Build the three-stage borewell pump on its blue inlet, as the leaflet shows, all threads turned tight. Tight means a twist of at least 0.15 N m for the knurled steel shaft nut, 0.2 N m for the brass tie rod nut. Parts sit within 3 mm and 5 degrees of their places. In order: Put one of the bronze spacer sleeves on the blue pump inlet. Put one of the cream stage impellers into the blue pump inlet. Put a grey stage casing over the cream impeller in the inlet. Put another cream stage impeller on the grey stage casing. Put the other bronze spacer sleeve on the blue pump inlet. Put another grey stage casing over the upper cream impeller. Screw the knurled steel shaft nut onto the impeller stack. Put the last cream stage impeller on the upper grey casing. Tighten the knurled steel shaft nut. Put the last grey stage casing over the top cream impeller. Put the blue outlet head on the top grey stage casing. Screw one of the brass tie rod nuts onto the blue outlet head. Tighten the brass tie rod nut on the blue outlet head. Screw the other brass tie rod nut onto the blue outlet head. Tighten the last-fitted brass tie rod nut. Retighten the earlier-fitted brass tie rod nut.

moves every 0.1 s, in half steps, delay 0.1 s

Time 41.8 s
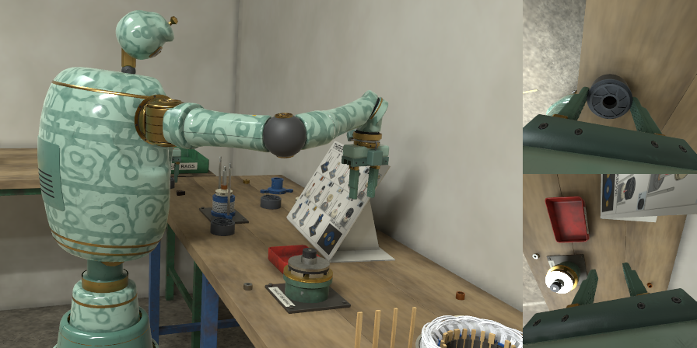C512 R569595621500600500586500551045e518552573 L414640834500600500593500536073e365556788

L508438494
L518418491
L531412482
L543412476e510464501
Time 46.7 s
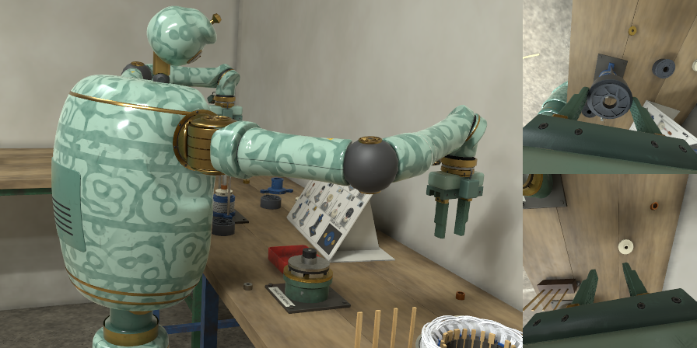C512 R603595550500600501586500551045e551552502 L473588749500600500593500536073e409535716

hold
hold
hold
hold
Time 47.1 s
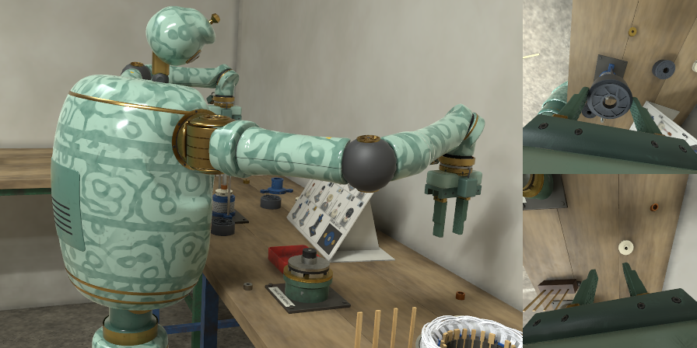C512 R603595550500600500586500551045e551552502 L473588749500600500593500536073e409535716

hold
hold
hold
hold
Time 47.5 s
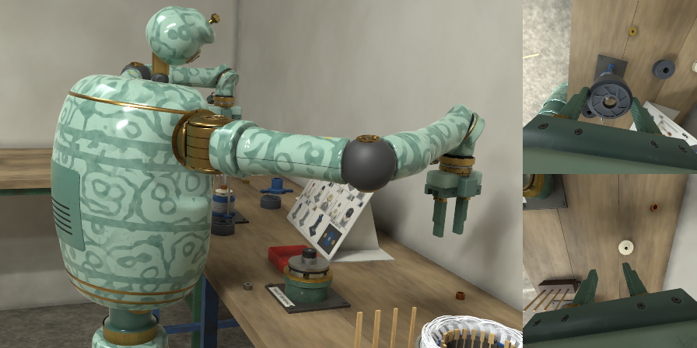C512 R603595550500600500586500551045e551552502 L473588749500600500593500536073e409535716

hold
L504500487
L510504474
L516510463
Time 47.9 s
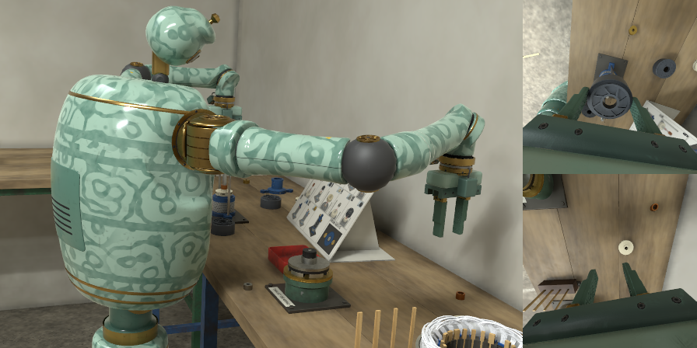C512 R603595550500600500586500551045e551552502 L474588746500600501593500536073e408535716

L518518457498500499500
L512538470
L504558487
L499570497
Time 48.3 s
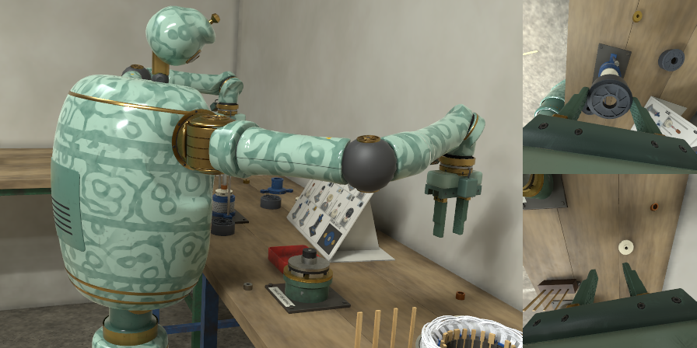C512 R603595550500600500586500551045e551552502 L477599740500600500593501536073e409538716

L498576499
L498576499
L499572497
L498556499
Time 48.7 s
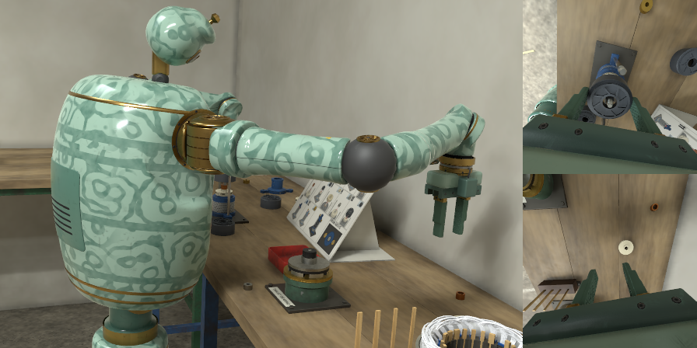C512 R603595550500600500586500551045e551552502 L477614740500600500593501536073e409545717

L498536499
L498516499
hold
hold
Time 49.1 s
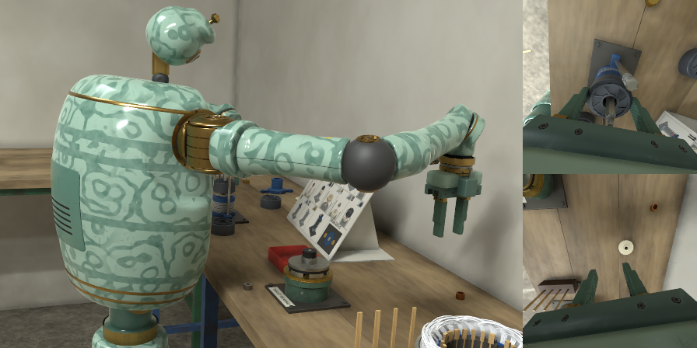C512 R603595550500600500586500551045e551552502 L477619740500600500593500536073e410547718

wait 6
L501498498
hold
hold
L500498500
hold
hold
hold
hold
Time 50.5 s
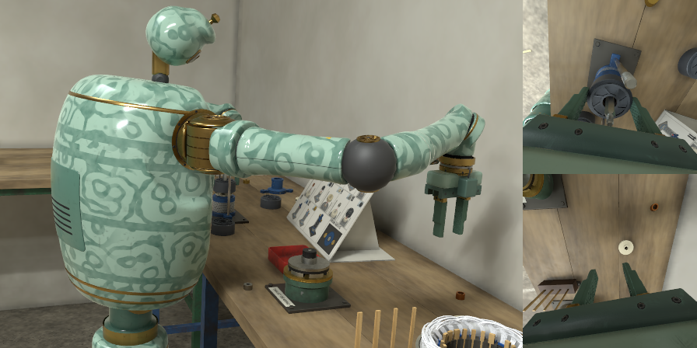C512 R603595550500600500586500551045e551552502 L477618740500600500593500536073e410547718

hold
L500504500
L499508502
L497514501
L498516499
L498516499
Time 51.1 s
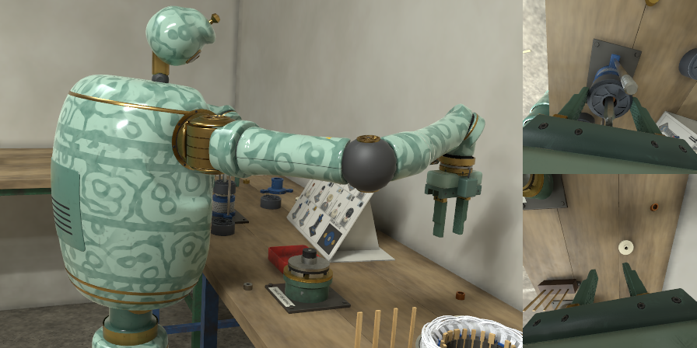C512 R603595550500600500586500551045e551552502 L477621740500600500593500536073e410549718

L500512500
L501508498
hold
L498502499
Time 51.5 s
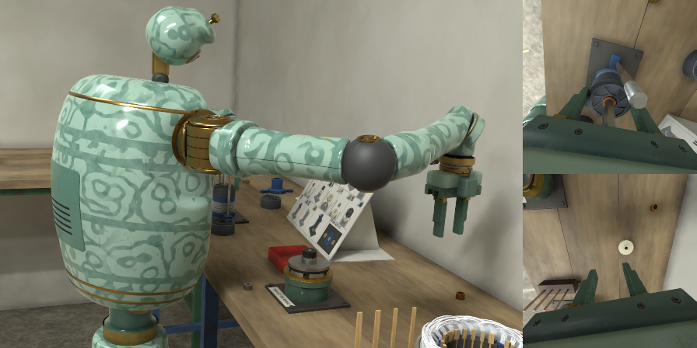C512 R602594550500600500586500551045e551552502 L477623740500600500593500536073e411549718

hold
L498502499500500500513
hold
hold
hold
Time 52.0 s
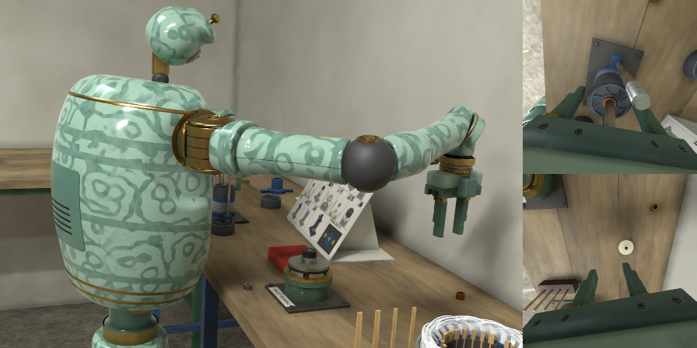C512 R603595550500600500586500551045e551552502 L477624740500600500593500536086e410549718

hold
hold
R504512501 L500482500
R512528502 L500460500
R523552505 L501430498
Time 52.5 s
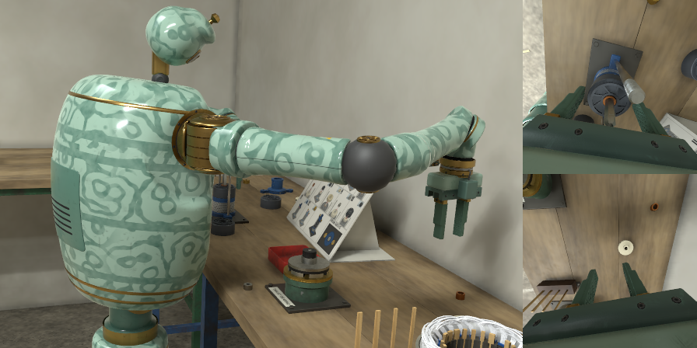C512 R604597551500600500586500551045e551553503 L477620740500600500593500536086e410548718

R534572506 L498406499
R537586508 L483400501
R537588508 L463408503500500500460
R537588509 L432432504500500500460
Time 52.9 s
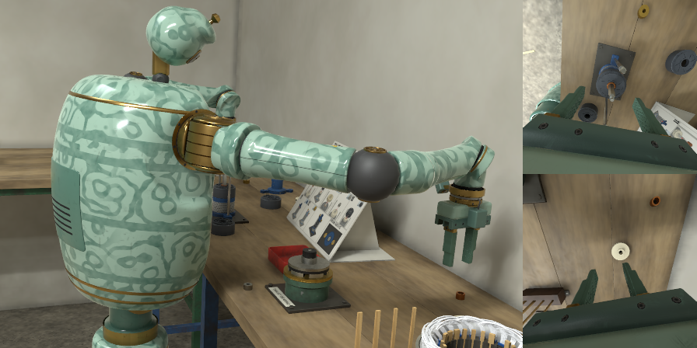C512 R613617552499600500586501550045e554559510 L472597741501600500593499536053e404541716

R537588509 L406458506500500500474
R527578506 L393480508
R516564503 L389492507
R506542502 L389496507
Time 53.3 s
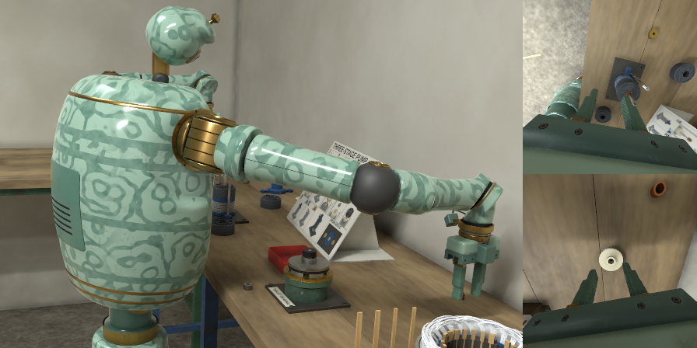C512 R618633554499600500586500550045e557567518 L449593743502600501593498536042e385544712

R502524501 L389498507
R500510500 L389500507
L395502507
L419502506499500504500
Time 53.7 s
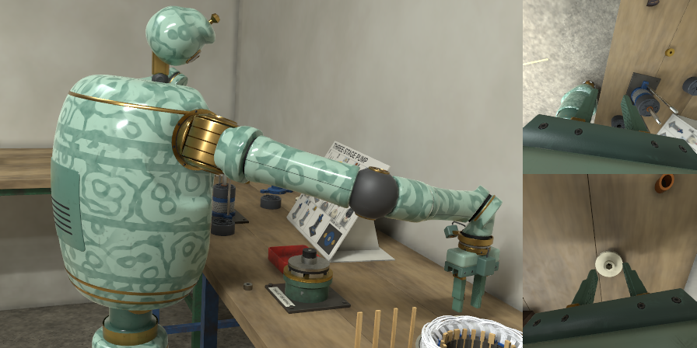C512 R618635554500600500586500550045e557568519 L429593744502600500593498536042e369555705

L444500503
L472500502
hold
hold
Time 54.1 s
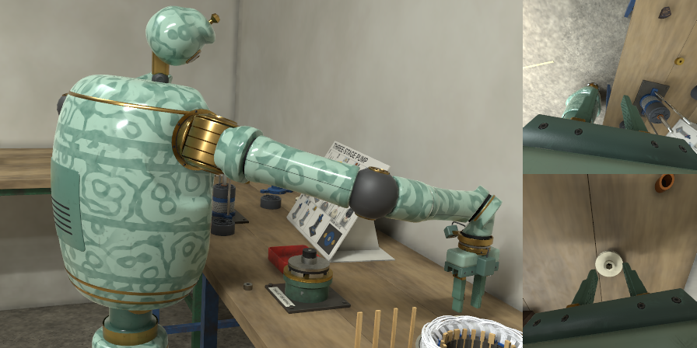C512 R618635554500600500586500550045e557568519 L421593745501600500593499536042e365558702

hold
hold
R498504499500506500500
R498510499498512499500
R499518497498516499500
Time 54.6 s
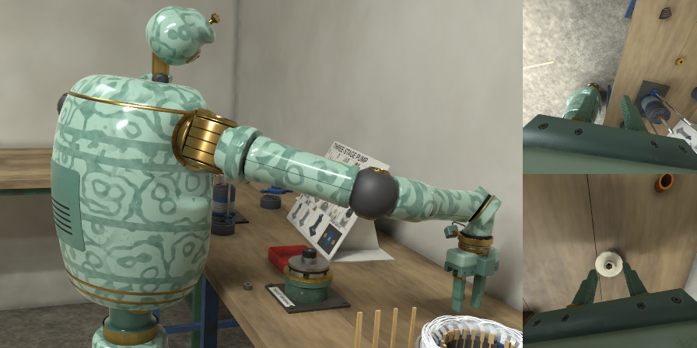C512 R618636554500600500588500548045e557568519 L421593745500600500593500536042e365558702

R499524497500518500500
R499524497500512500500
R499520497
R500512500
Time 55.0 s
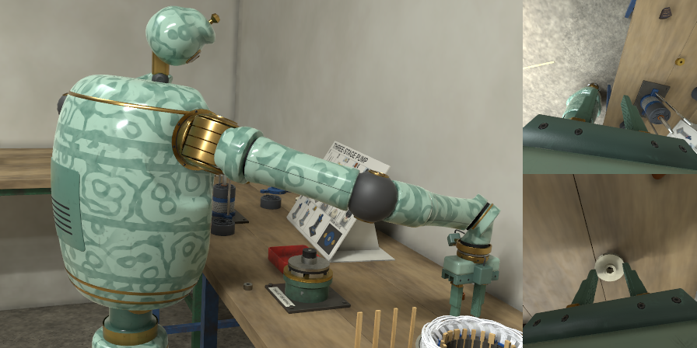C512 R618641553500600500592500539045e556571520 L421593745500600500593500536042e366558702

hold
hold
R498498499500500500467
hold
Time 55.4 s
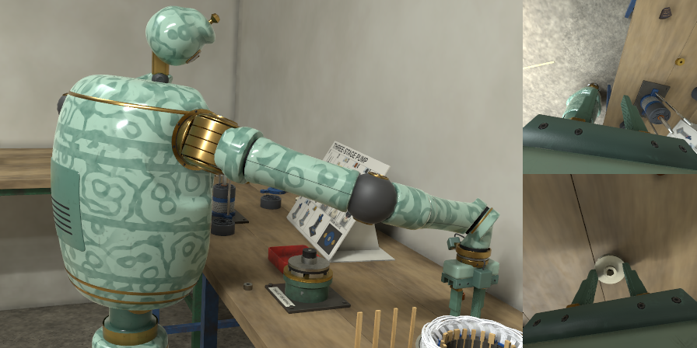C512 R618642553500600500592500539037e556571520 L421593745500600500593500536042e366558702

hold
R500500500
hold
R500500500500500500493
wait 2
R500482500
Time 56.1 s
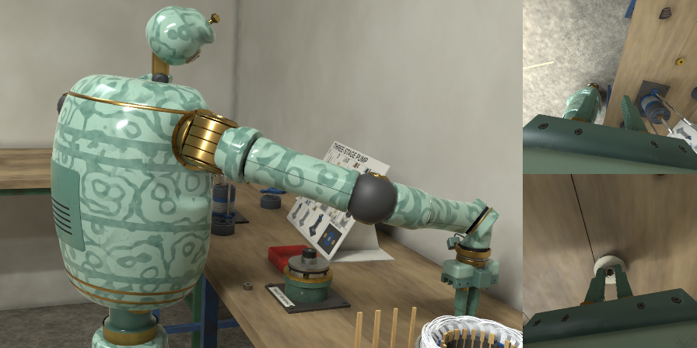C512 R618642553500600500592500539018e556571520 L421593745500600500593500536042e366558702

R496464505e501478490
R481442521e500468481
R463432537500502500500e497466476
R445442556
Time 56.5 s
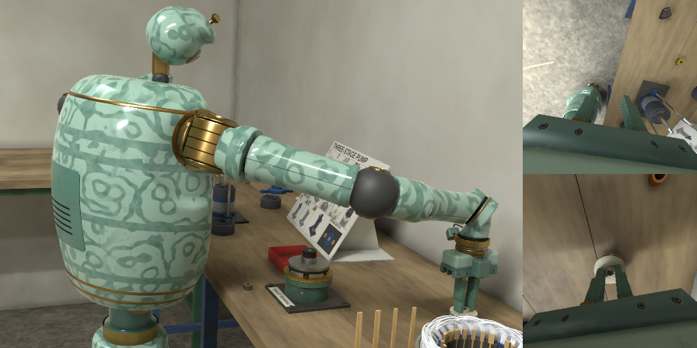C512 R615633557501600500592500539018e556565516 L421593745500600500593500536042e365558702

R434462569
R428472576
R427474578502502501500
R425474577
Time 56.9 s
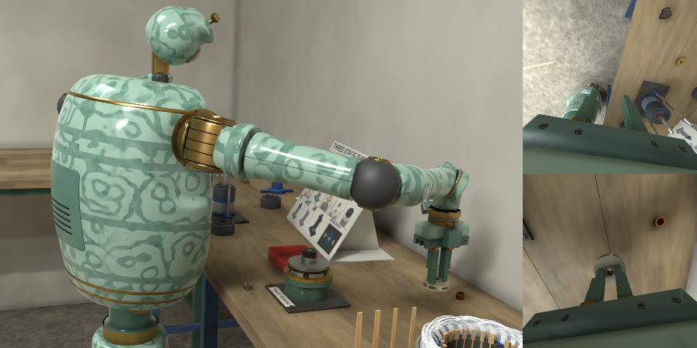C512 R601625572501600499592500538018e557562516 L421593745500600500593500536042e365558702

R425474577
R427474580
R427474578
R425474577
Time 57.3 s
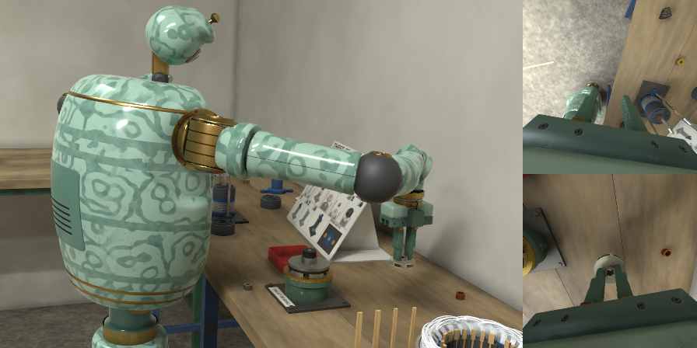C512 R584618591501600500593499537018e559560523 L421593745500600500593500536042e365558702

R428472576500502500500
R428474576e511476560
R428474576
R426474575
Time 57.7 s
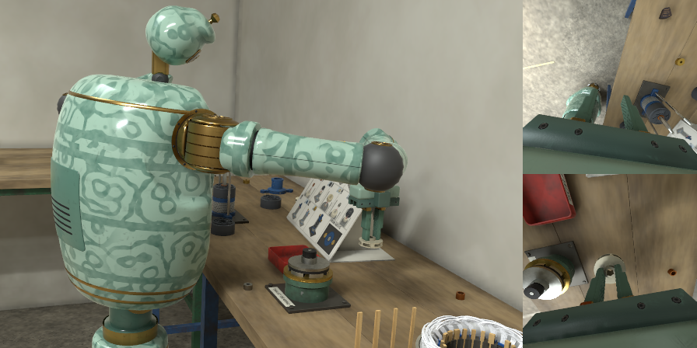C512 R568613607501600500593499536018e561556536 L421593745500600500593500536042e365558702

R428474576
R428472576
R428472576502502501500
R428474576
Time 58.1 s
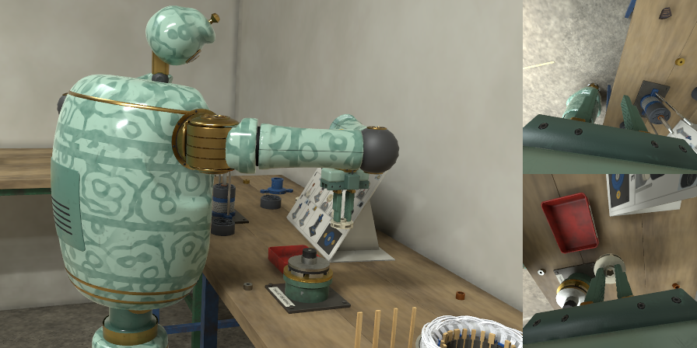C512 R552607624501600500593499536018e560551553 L421593745500600500593500536042e366558702

R428474576
R426474575
R426474575
R428474576500502500500
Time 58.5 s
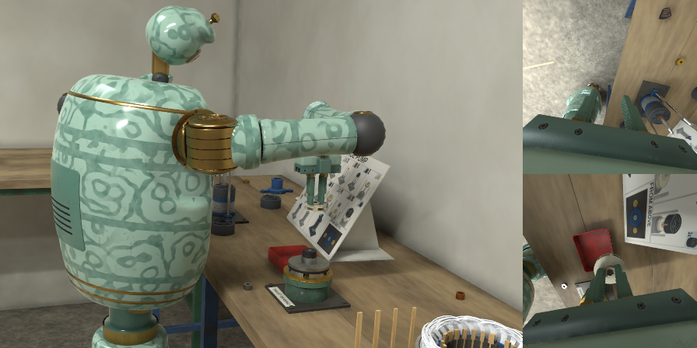C512 R538602639500600499593500536018e555545572 L421593745500600500593500536042e366558702

R429474574
R428474576
R428474576
R428474576
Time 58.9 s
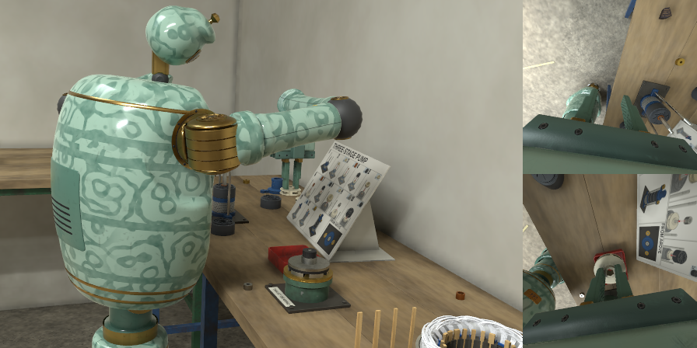C512 R523597656500600499594500535018e543541591 L421593745500600500593500536042e365558702

R429474574
R429474572503502499500
R434474569
R450480553
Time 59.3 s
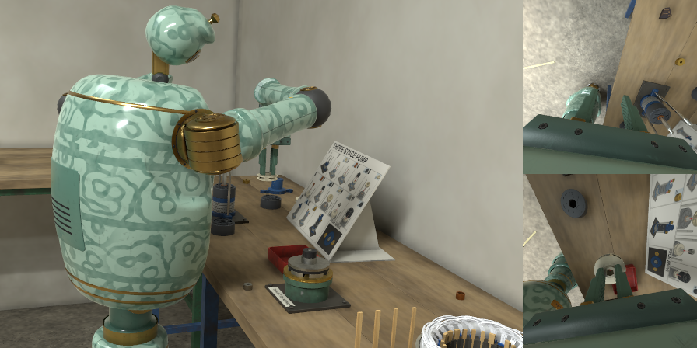C512 R507591672501600499594500534018e525538606 L421593745500600500593500536042e366558702

R468488534
R487494515
R497498503502500501500
hold
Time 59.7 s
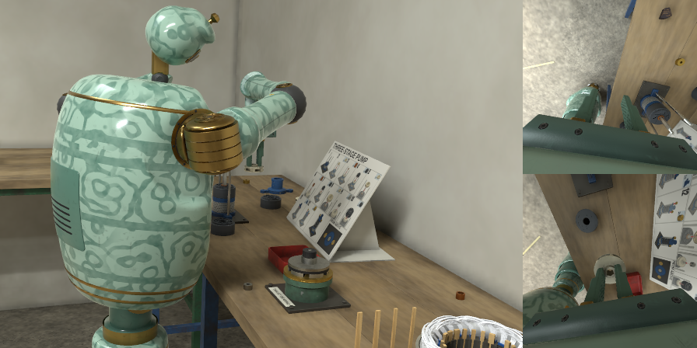C512 R501589679501600499594500534018e519538610 L421593745500600500593500536042e366558702

hold
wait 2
R503498499
hold
hold
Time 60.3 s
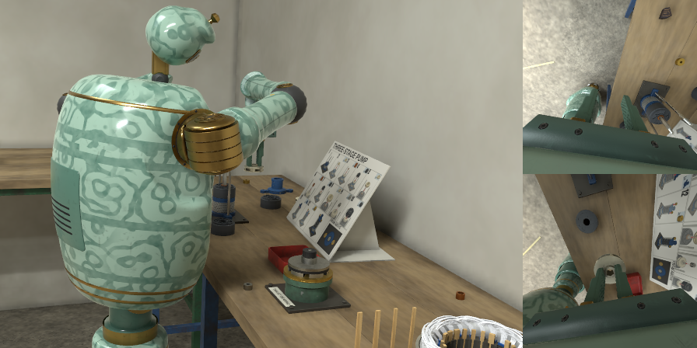C512 R502589679500600500594500534018e519538609 L421593745500600500593500536042e365558702

hold
B500499496
B498495483
B496489466
B494484451
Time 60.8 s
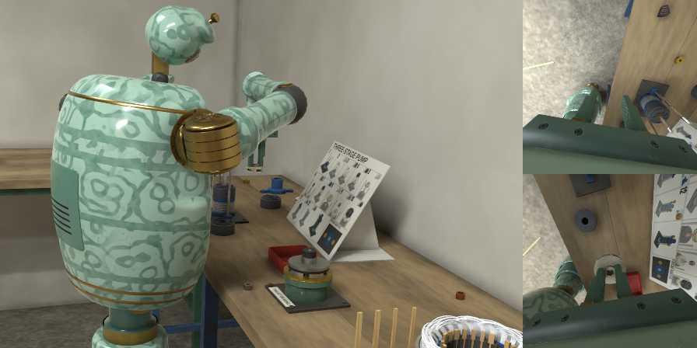C512 R505589676501600499595500531018e521538603 L427593744501600500595500533042e372558703

B492482441
B492481436
B492481437
B493482444
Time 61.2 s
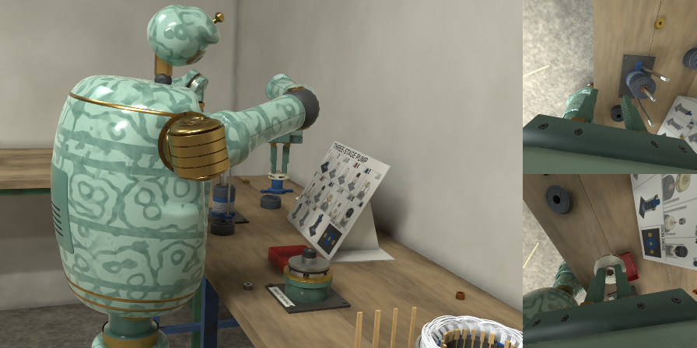C512 R523589652500600500599500513018e526538578 L458593734500600500599500515042e398558704

B494486457
B497491472
B499496487
B500496488
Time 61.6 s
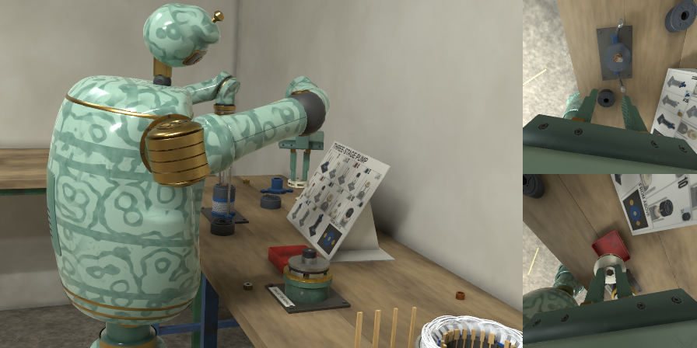C512 R532589636500600500600500501018e526538565 L477593724500600500600500503042e411558703

B500492474
B499486457
R505498491 B499481444
B499478437
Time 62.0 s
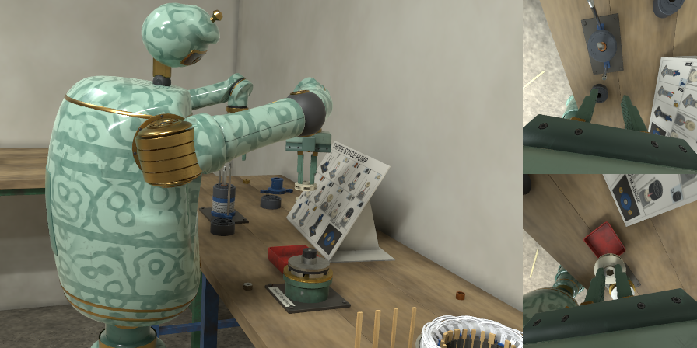C512 R539589623500600499600500492018e526538549 L493593716500600500600500494042e428558699

B498479437
B498481442
B499485453
B500489468
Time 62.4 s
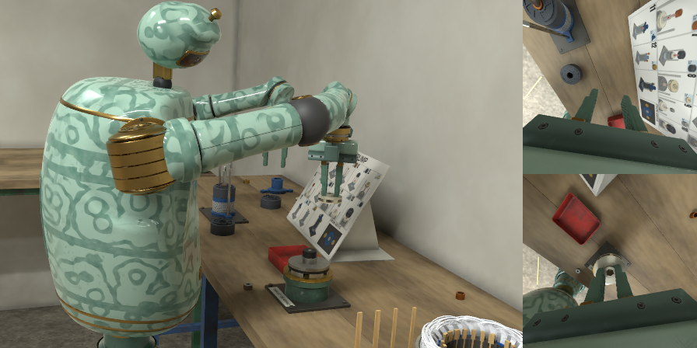C512 R549589594500600500597500474018e524538526 L521593694500600500597500476042e453558691

B500495485
B500496489
B501492478
B501486461
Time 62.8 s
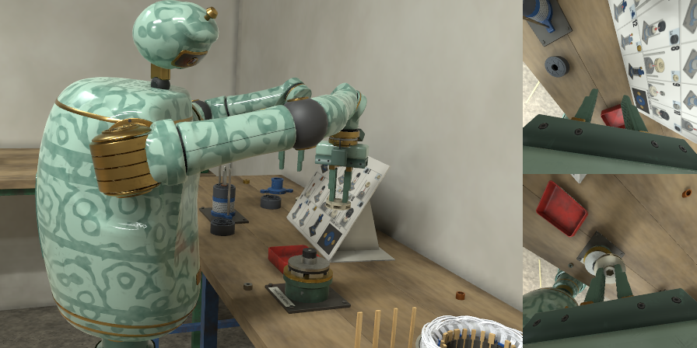C512 R551589586500600499595500468018e522538518 L529593687500600500596500470042e461558687

B501481447
B501478438
B500477435
B500478438
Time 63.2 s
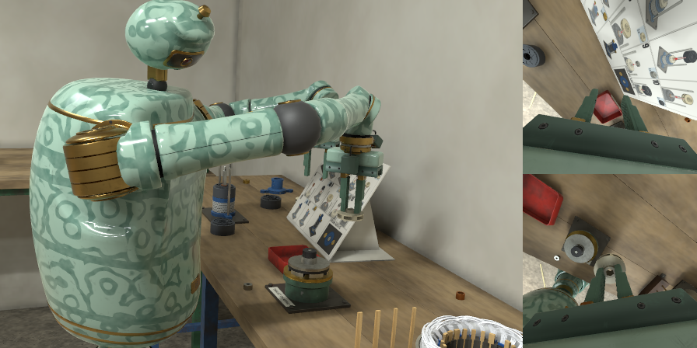C512 R556589557500600500588500453018e515538495 L550593661500600500589500455042e484558672

B500481447
B501486459
B501492475
B501497488
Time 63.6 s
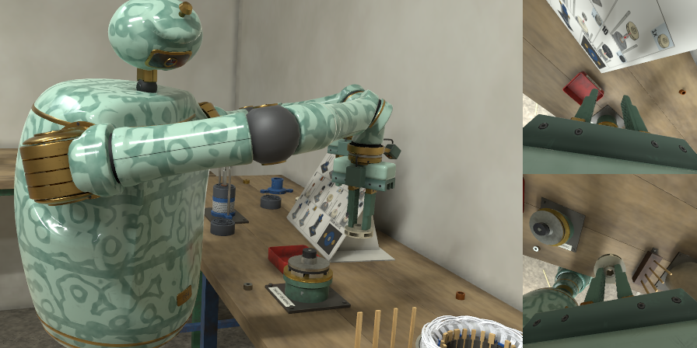C512 R555589532500600500580500441018e507538479 L565593636500600500582500442042e500558659

B503497486
B507494471
L500496494 B512490454
B515487443
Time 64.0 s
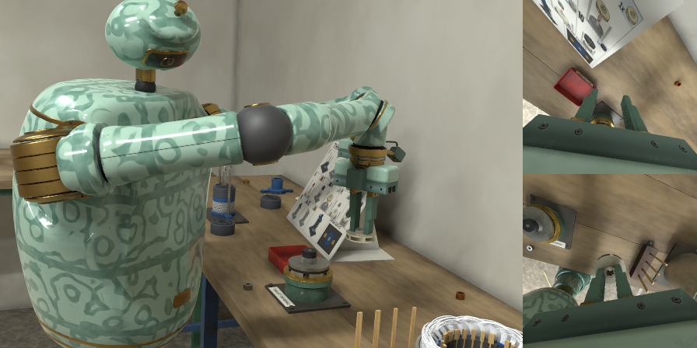C512 R556589520500600499575499434018e504538470 L575593622500600499576499435042e511558650

B515486437
B515486437
B514487443
B511490454
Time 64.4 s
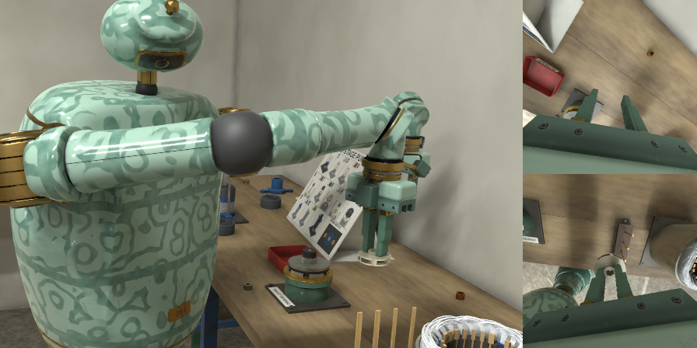C512 R556589492500600500563500422018e495538451 L591593590500600500564500424042e535558626

B507494470
B503497487
hold
hold
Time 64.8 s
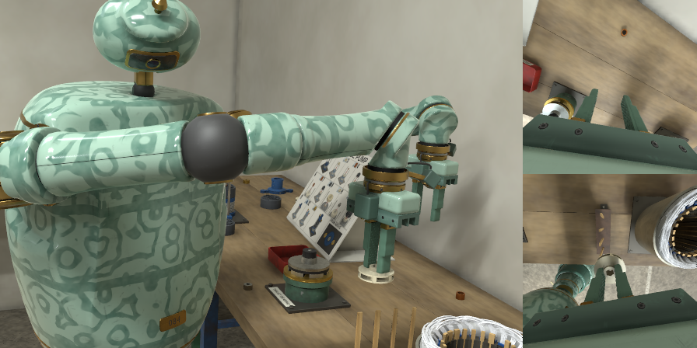C512 R554589480500600500557500418018e491538445 L597593575500600500558500419042e541558618

hold
hold
hold
hold
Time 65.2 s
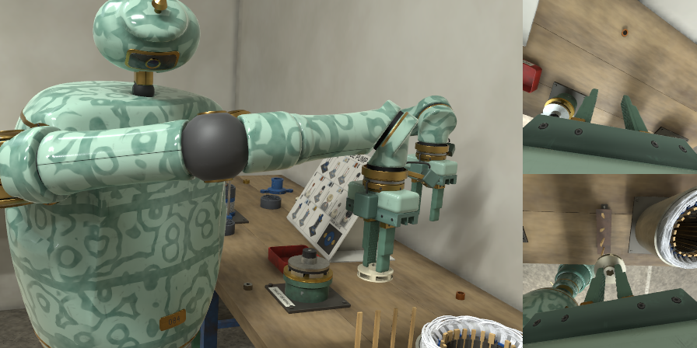C512 R554589480500600500557500418018e491538446 L597593575500600500559500419042e541558618

L507510504
L520524510
L536542518
L551558524
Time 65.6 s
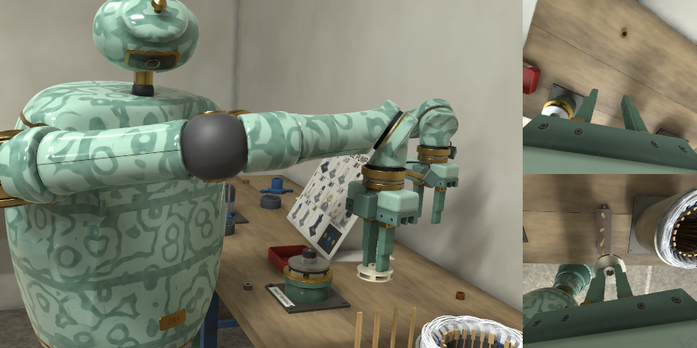C512 R554589481500600500557500418018e491538446 L600596577500600500559500419042e542557618

L558568529
L559572531
L561572532
L561572532
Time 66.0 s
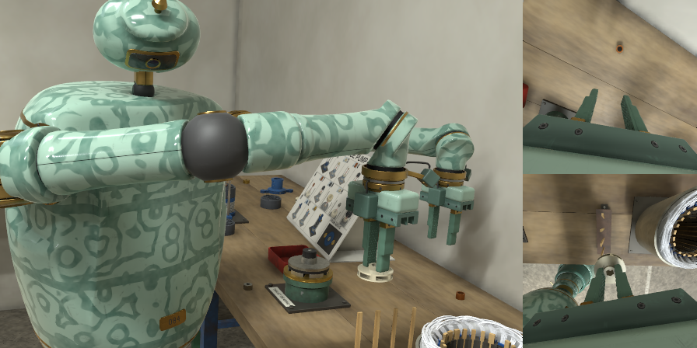C512 R554589481500600500557500418018e491538446 L614613583499600500559500419042e548554612

L562572530
L560572529
L545566523501500496500
L529560515
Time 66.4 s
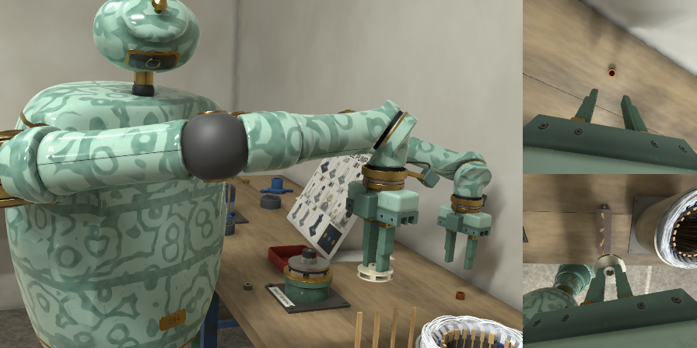C512 R554589481500600500557500418018e491538446 L626629589500600500559500419042e558552600

L512542508
L503524503
L499510502
hold
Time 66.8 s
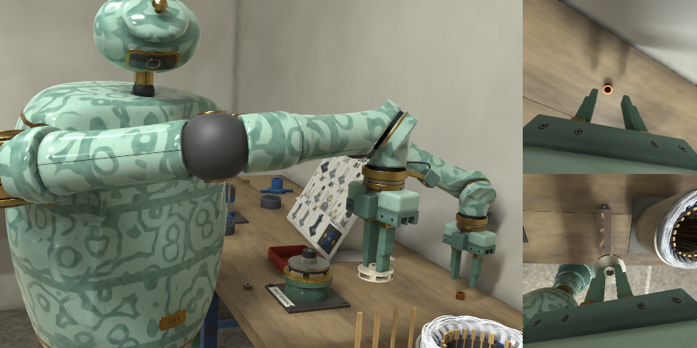C512 R554589481500600500557500418018e491538446 L628636590500600500559500419042e560555597

hold
hold
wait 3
L497508501
L497518503502500501500
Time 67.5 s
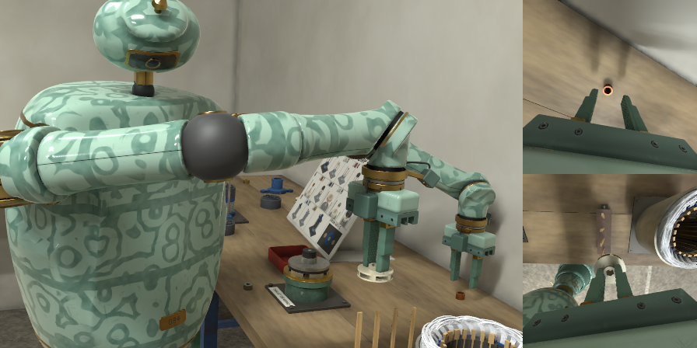C512 R554589481500600500557500418018e491538446 L628636590501600500559499419042e560555597

L497526503
L497532503
L497528503
L498520499
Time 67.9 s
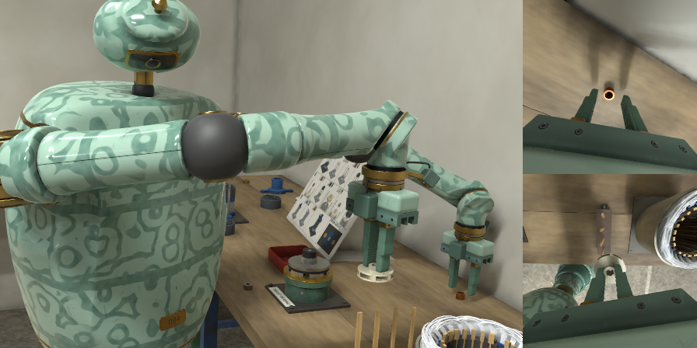C512 R554589481500600500557500418018e491538446 L627642591500600501559501419042e561558595

L498510499
hold
hold
L500498500500500500460
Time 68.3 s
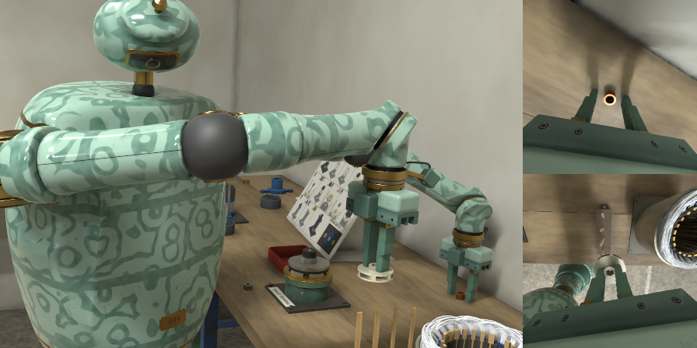C512 R554589481500600500557500418018e491538446 L627645591500600501559500419042e561559594

L500500500500500500460
L498500499500500500475
hold
hold
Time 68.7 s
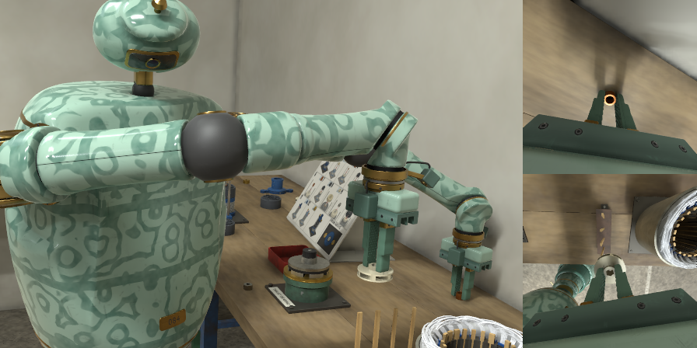C512 R554589481500600500557500418018e491538446 L627644591500600501559500419019e561559594

hold
L498484499500498500500
L495464496500494500500
L481438488499488502500e472480543
L462422480499482502500
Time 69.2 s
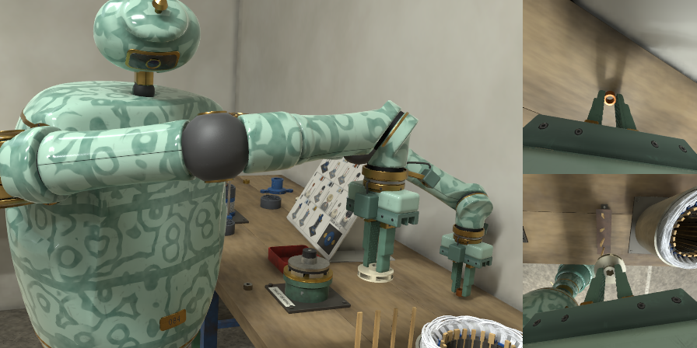C512 R554589481500600500557500418018e491538446 L626637589500600501562501422019e559556599

L442422471500480500500
L425434460498482499500
L418440455497482501500
L416442453499482502500
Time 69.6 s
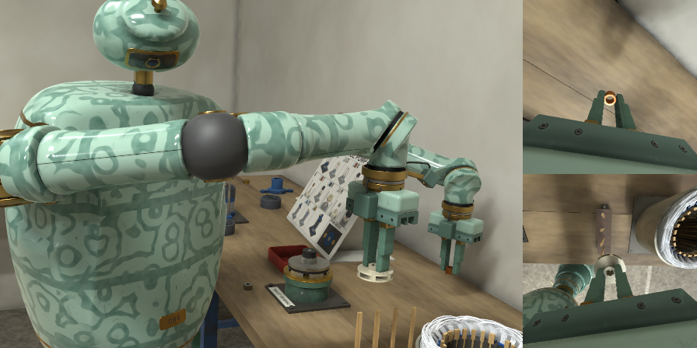C512 R554589481500600500557500418018e491538446 L613624583501600500571500430019e546555614

L416444453499482502500
L416444455499482502500
L416442455499482502500e471512520
L416444455499482504500e479514514
